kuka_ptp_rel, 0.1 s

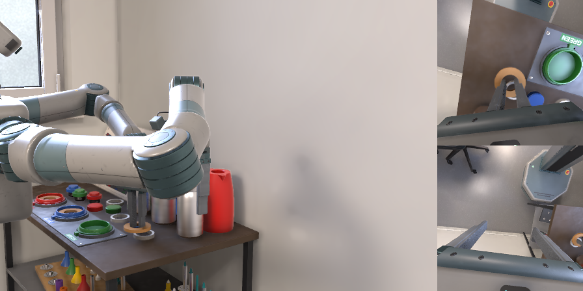R joints 107 76 -83 132 -71 104 -122, 397 -390 259, 0 0 -100, 0 100 0, 128. L joints 97 22 -110 117 88 -71 123, 489 45 56, 0 -1 -100, -47 89 -1, 22. Torso joints 629. Base. Camera -243 -1421 626, 57 80 -19, 82 -58 2

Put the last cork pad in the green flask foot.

L: PTP_REL {A1 0.53, A2 2.69, A3 -0.25, A4 3.24, A5 -0.60, A6 -0.32, A7 0.57}
L: GRIP(24.2)
